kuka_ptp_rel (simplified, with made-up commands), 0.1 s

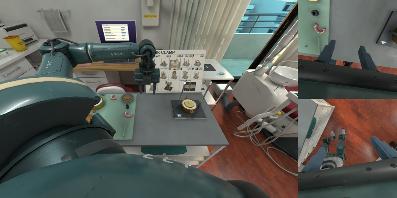R joints -14 134 41 95 -45 103 -148, 373 -303 476, 0 0 -100, 0 -100 0, 110. L joints 90 74 -90 115 -90 90 81, 395 339 183, 1 0 -100, 65 -76 1, 57. Torso joints 495. Base. Head 42 45. Camera 90 55 545, 52 47 -71, 67 -74 0

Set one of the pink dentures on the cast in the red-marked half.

L: PTP_REL {A1 -2.07, A2 3.99, A3 -1.09, A4 1.91, A5 -1.92, A6 -2.36, A7 -5.53}
